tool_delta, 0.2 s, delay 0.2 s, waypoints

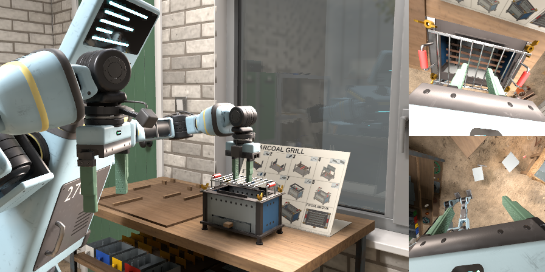R -165 177 683, 1 100 0, -20 0 -98, 110. L 128 296 1366, 0 100 1, 77 0 -64, 43. Base. Camera 482, 0 11 99, 100 0 0

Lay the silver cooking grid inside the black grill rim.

R500500500500499500500 L500500516500500498490 B500500500
